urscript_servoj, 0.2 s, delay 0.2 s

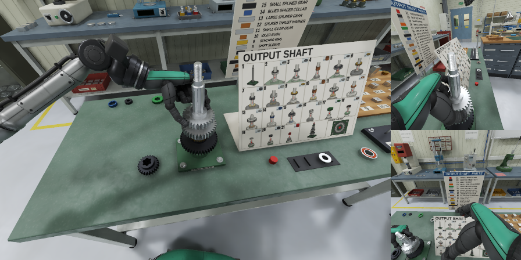R joints 124 69 -61 93 -71 86 -132, 502 -258 461, 0 61 -79, 100 0 0, 96, tips 15 -12 123, 21 106 124, 4 106 125, -13 107 122, -28 104 102. L joints 69 55 -46 116 102 -60 14, 463 47 184, -30 -49 -82, -71 69 -15, 39, tips 17 -11 124, 15 -85 125, 6 -45 63, -10 -43 56, -22 -42 51. Torso joints 155. Base. Camera 192 10 431, 66 9 -75, 11 -99 -3
servoj([2.1710, 1.1985, -1.0667, 1.6247, -1.2351, 1.4991, -2.3117]) # right
rq_move(0) # right
set_thumb([0.015, -0.012, 0.123]) # right
set_index([0.021, 0.106, 0.124]) # right
set_middle([0.004, 0.106, 0.125]) # right
set_ring([-0.013, 0.107, 0.122]) # right
set_little([-0.028, 0.104, 0.102]) # right
servoj([1.1977, 0.9574, -0.8077, 2.0332, 1.7753, -1.0409, 0.2524]) # left
rq_move(152) # left
set_thumb([0.017, -0.011, 0.124]) # left
set_index([0.015, -0.085, 0.125]) # left
set_middle([0.006, -0.045, 0.063]) # left
set_ring([-0.010, -0.043, 0.056]) # left
set_little([-0.022, -0.042, 0.051]) # left
set_torso([0.155])
set_base([0.000, 0.000, 0.0000])

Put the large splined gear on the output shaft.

servoj([2.1717, 1.1976, -1.0668, 1.6243, -1.2355, 1.4994, -2.3112]) # right
servoj([1.2049, 0.9570, -0.7881, 1.9791, 1.8138, -1.0747, 0.2015]) # left
rq_move(124) # left
set_thumb([0.016, -0.004, 0.124]) # left
set_index([0.015, -0.091, 0.125]) # left
set_middle([0.006, -0.044, 0.069]) # left
set_ring([-0.010, -0.042, 0.060]) # left
set_little([-0.022, -0.041, 0.054]) # left
